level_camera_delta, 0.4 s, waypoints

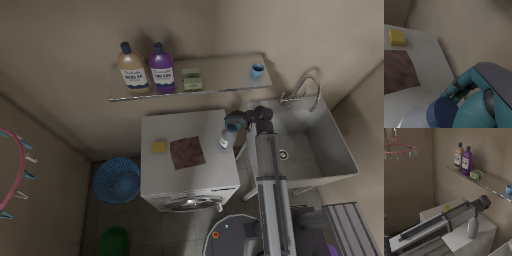R 199 991 539, -7 99 -10, -78 1 63, 38, tips 15 20 122, 24 71 123, 6 73 122, -8 28 64, -17 31 56. Camera 1243, -1 88 48, 100 2 0

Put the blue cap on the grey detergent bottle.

R500504499509500492485t504529491i498482496m500488496r500500499l501500501
